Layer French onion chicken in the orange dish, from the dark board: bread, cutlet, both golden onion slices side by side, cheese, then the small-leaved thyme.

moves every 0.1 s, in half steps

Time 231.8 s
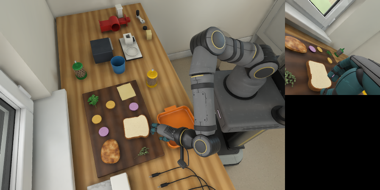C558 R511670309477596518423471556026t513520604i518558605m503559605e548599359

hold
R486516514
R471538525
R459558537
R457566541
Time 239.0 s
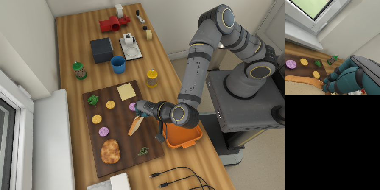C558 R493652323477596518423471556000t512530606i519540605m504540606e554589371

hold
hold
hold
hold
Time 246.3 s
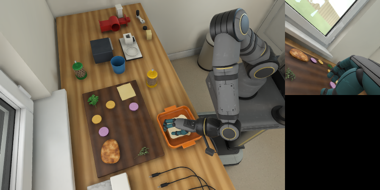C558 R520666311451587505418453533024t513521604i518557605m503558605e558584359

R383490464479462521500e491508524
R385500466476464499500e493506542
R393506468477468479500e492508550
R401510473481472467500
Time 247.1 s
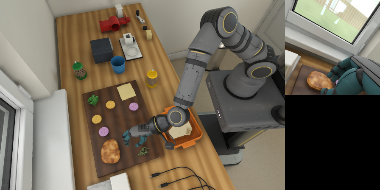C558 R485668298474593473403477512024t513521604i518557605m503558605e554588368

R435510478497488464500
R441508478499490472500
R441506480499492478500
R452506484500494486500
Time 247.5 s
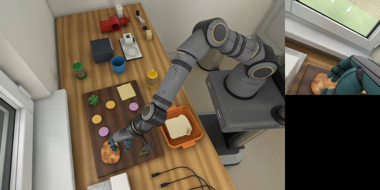C558 R474670294495595471400496506024t513521604i518557605m503558605e549596365

R472504491500496492500
hold
hold
hold
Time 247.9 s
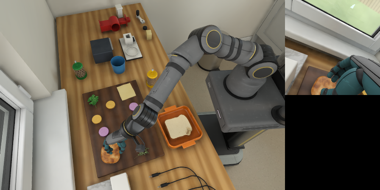C558 R471670293499596471400500504024t513521604i518557605m503558605e547600364

B500499501
B502493505
B506481513
B511466522
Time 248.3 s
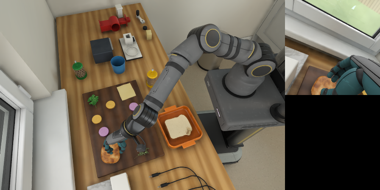C558 R471670294499596471400500502024t513521604i518557605m503558605e546600366

B515453530
B518445535
B519441538
B520441539
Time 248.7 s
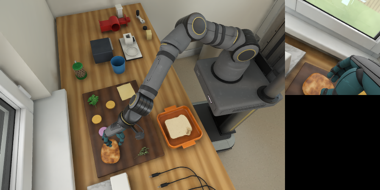C558 R470670301502596471400500492024t513521604i518557605m503558605e538600379

B519444537
B516452532
B512463525
B507476516
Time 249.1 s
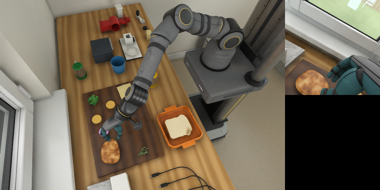C558 R468670306505596471401500484024t513521604i518557605m503558605e528600390

hold
hold
hold
hold
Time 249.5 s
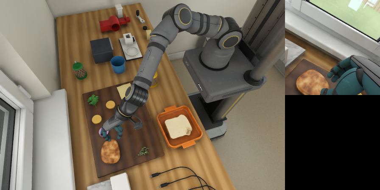C558 R468670306505596471401500483024t513521604i518557605m503558605e527600392

hold
Ri500501500
Rt500496501i499506501m500496497
Rt500486502i498516502m501485487
Rt500476501i496525500m501479471
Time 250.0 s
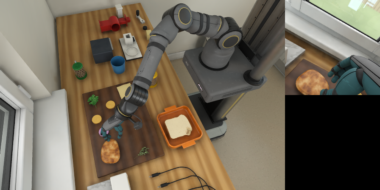C558 R468670306505596471401500483029t512517605i517564607m504552601e527600392

Rt500474498i496525497m501485467
Rt500481497m501494472
Rm501498486
Rm501498494
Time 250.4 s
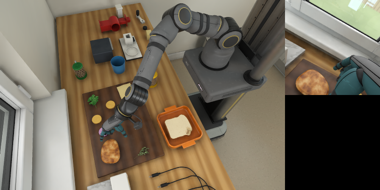C558 R468670306505596471401500483059t512491604i513588604m505537566e527600392

Rm500500497
hold
hold
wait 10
R488520491500496500500
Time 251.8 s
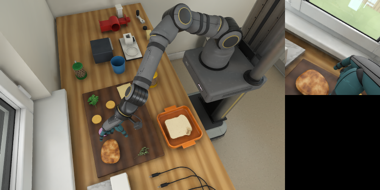C558 R468670306505596471401500483060t512490603i513589604m505537563e527600392

R476542482500490500500
R466566473500486500500
R464574470500486500500
R474572473500490500500
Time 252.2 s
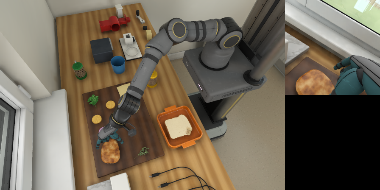C558 R462682301508596472403500475060t512490603i513589604m505537563e525611387

R485566480
R495552486
R499540489
R501522494
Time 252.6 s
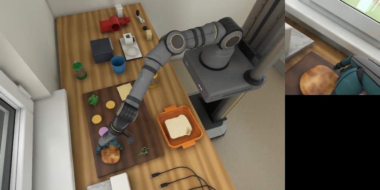C558 R461691298508596472403500474060t512490603i513589604m505537563e525620382

hold
hold
hold
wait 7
Rt500508501i499492500
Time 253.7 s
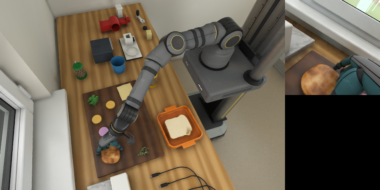C558 R461692298508596472403500474060t512490603i513588604m505537563e525621381

Rt500509499i499490498
Rt500508498
Rt500506499i500496500
Rt501508502i501492501m500500498
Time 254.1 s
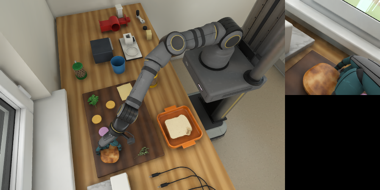C558 R461692298508596472403500474051t513497602i512583602m505537563e525621381

Rt500509503i501489501m500500497
R500494502
R500484502t500509501m500500497
R500468502
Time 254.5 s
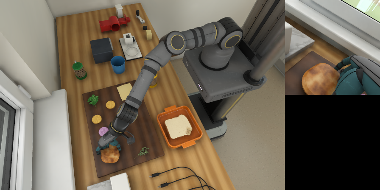C558 R461691298508596472403500474049t512497604i513580602m505537559e525621382

R503450503m500500497
R509438504
R515434508m500500497
R517440506
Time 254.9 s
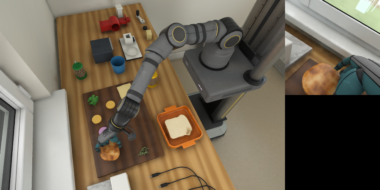C558 R463680299507596472403500474049t513497604i513580602m505537556e525614384

R511462507m500500498
hold
hold
hold
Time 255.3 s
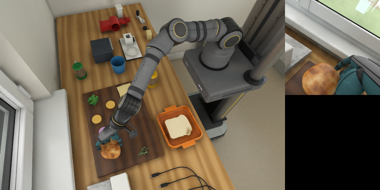C558 R464677299507596472403500474049t512497604i513580602m505537555e525611386

R526498511498502500500
R552498521498506500500
R582496533500510500500
R599498540500514500500
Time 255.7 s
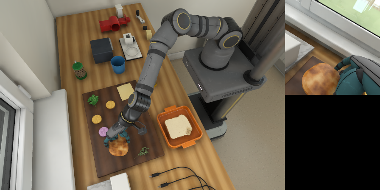C558 R474677303506596471402500478049t512497604i513580602m505537555e527603389

R610498544500518500500
R616498548500522498500e538428520
R618498548502524499500e537438516
R620498549502524499500e539446510
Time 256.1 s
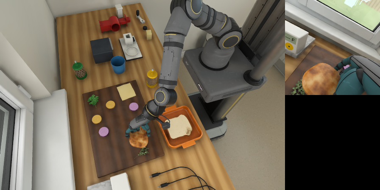C558 R494677311502596471400500492049t512497604i513580602m505537555e533589393

R622496547500524500500e542448504
R622496547500524500500e541454500
R622496547500524498500
R622500547502522499500
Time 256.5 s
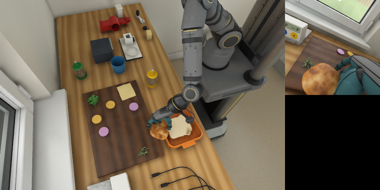C558 R516676320498595470400500506049t512497604i513580602m505537555e541581393

R621508545502520499500
R615520543502518500500
R590540535
R562558524500506498500e478536457
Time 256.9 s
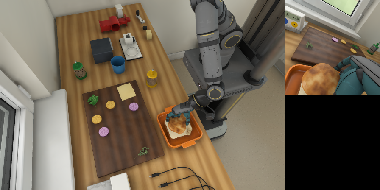C558 R535681327495596471401499516049t512497604i513580602m505537555e546578389

R532564512500502498500e467548461
R513554505
R501532502
hold
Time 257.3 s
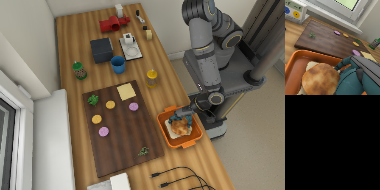C558 R538690328495596471401500517049t512497604i513580602m505537555e541585383

R500502502
hold
hold
hold
Rt500505501i500496502m500500501
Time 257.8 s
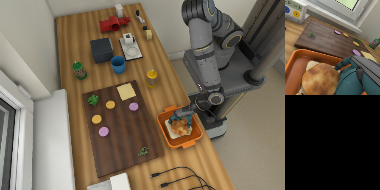C558 R538690328495596471401500517049t512497604i513580602m505537555e541586382

R498498500t500498501i500503503m500500505
Rt500494500i500507502m500499507
Rt501494500i501506501
R500498502m500500504
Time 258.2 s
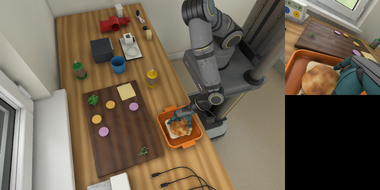C558 R538690328495596471401500517058t513491604i513588604m505536561e541586382

Ri500501500
hold
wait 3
R500496502
R500492502
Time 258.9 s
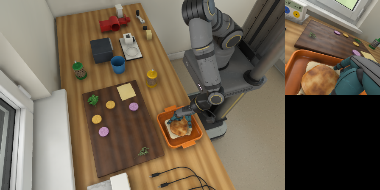C558 R538690328495596471401500516060t513490603i513588604m505536563e541585383

R496474501
R489454501
R476432504500502500500
R463420507
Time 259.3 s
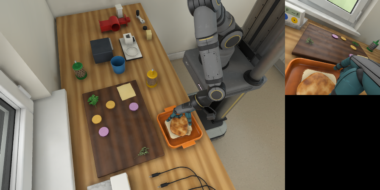C558 R535681328495596471401500517060t513490603i513588604m505536563e544580387

R436424509500506500500
R413438511500508500500e524470553
R394462512500510500500
R385482514500510500500
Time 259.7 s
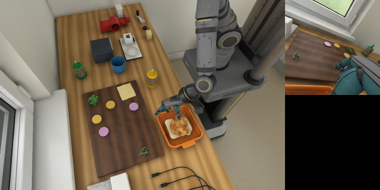C558 R520671330494596472402500522060t513490603i513588604m505536563e550573397

R381496515500512500500
R378502517500514500500
R379504515500514500500
R379506515500514502500e454538509
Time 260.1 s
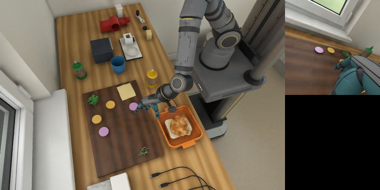C558 R498671333492596472405501530060t513490603i513588604m505536563e544577399

R381506515500512502500
R380504517500512502500
R381504515500512502500
R381504513498512501500
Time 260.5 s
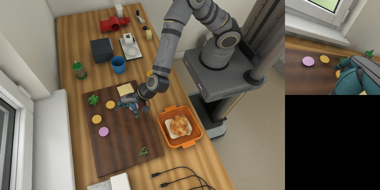C558 R476672335489596473407500537060t513490603i513588604m505536563e536585400

R383504514498512500500
R387504515500510500500
R398502513500508502500
R415502511500504502500
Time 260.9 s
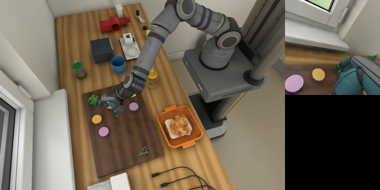C558 R456673337488596474409500542060t513490603i513588604m505536563e529594398

R445500507
R474500504
hold
hold
hold
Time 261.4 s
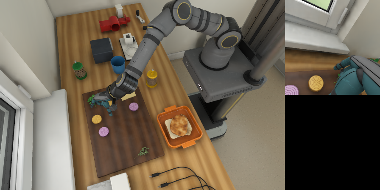C558 R451673338488596473410500543060t513490603i513588604m505536563e527598398

hold
hold
R502498499
hold
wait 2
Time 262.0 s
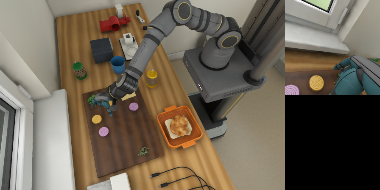C558 R452673338488596473410500543060t513490603i513588604m505536563e527598397

hold
R494508500t500508500i500496501
R489518501t500512496i500491498
R484524500t499514490i500487492
R484524500t499507493i500488489
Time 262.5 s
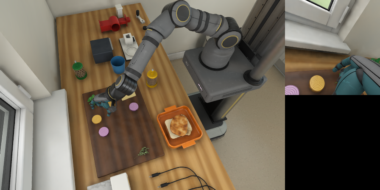C558 R450676338488596474410500543043t513502601i513578603m505536563e526600397

R484522500t500504493i500496494
R485524500t500501498i500500499
R484524500t500507498i500496501m500500499
R484524500t500501498i500498497m500500499
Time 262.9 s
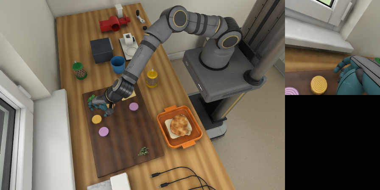C558 R447680337488596473410500543035t513507595i513573597m505536563e525604395

R484524500t500504499i500496499
R485524500t501508499i501491498m500500498
R486526499t500498499i500501499m500500501
R488524497m500500501
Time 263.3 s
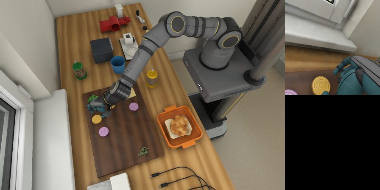C558 R444685337488596473410500543026t513512593i513565594m505537561e524608393

R488526497
R493526496
R495528495i500501500
R495526495
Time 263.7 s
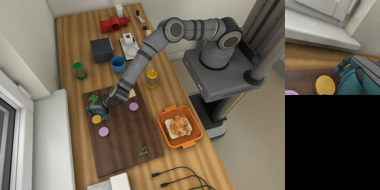C558 R443690336488596473410500543034t513507593i513571594m505537562e523613391

R495526495
R495524495
R499518496
hold
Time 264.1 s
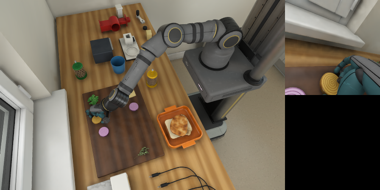C558 R442694335488596473410500543034t513507592i513571594m505537562e523617389

Rt501500500
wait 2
R500504500t500506498i500495498
R500506500
hold
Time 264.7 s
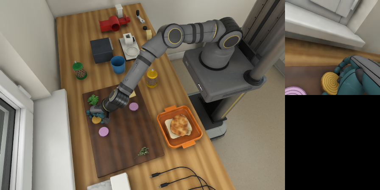C558 R442695335487596473410500543029t514511591i513568592m505537562e523617389

R500504502t499504499i500496499
R500504502t499501500i500499500
Ri500499500m500500499
Rm500500498
R500502502
R501492502i500499500
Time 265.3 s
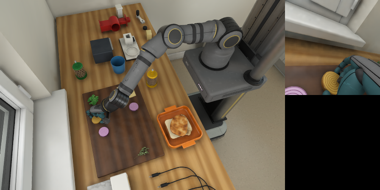C558 R442695335488596473410500543027t514512590i513567591m505537561e523617389

R501478502
R504456501t500501500
R508442500
R513434499
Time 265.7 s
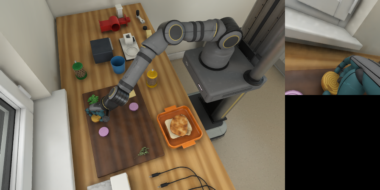C558 R443689335487596473410500543027t513512591i513567591m505537560e523613391

R516436500
R514456501
R508478502
hold
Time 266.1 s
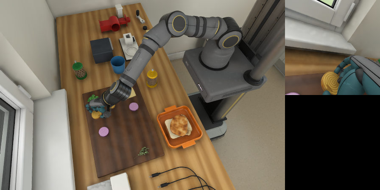C558 R445681335487596473410500543027t513512591i513567591m505537560e524607393

hold
hold
R528498497e503486511
R558496492500496500500
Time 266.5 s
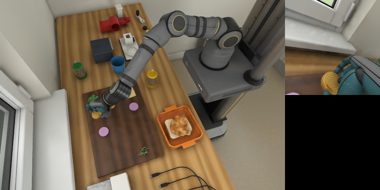C558 R446681335488596473410500543027t513512591i513567591m505537560e525606393

R590494488500494500500
R607492484500492500500
R620492483500490500500
R626492482500488498500
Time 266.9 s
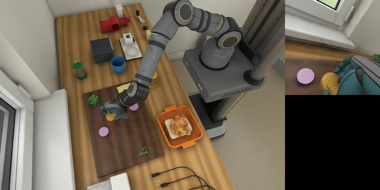C558 R464679332488595473408500538027t513512591i513567591m505537560e529596396

R628492483500488498500
R629492481500488498500e532454502
R629494481500486498500
R631494481500486498500
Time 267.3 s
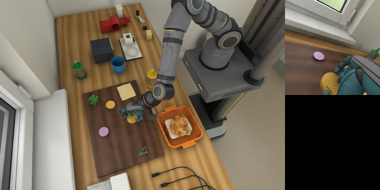C558 R487678329491596472405500531027t513512591i513567591m505537560e535587396

R631492481500486498500
R629492481500486500500
R627492480500488500500e529476483
R627494480500488500500e524482479
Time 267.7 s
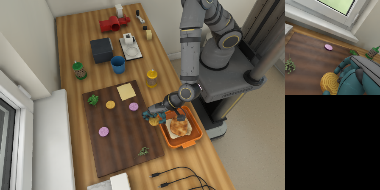C558 R511677325493595471403499523027t513512591i513567591m505537560e541580393

R627500480500490498500
R620510483500490498500
R599536486
R568556492
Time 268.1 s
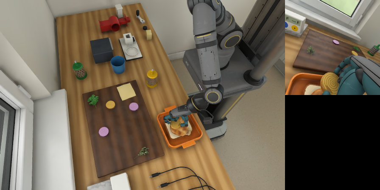C558 R533679322495595471401500517027t513512591i513567591m505537560e544580387

R536564497
R513554499
R502534500
hold
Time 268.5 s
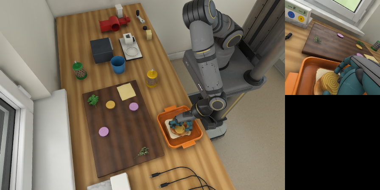C558 R537689321495596471401500517027t513512591i513567591m505537560e541587379

hold
hold
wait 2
R498498501
hold
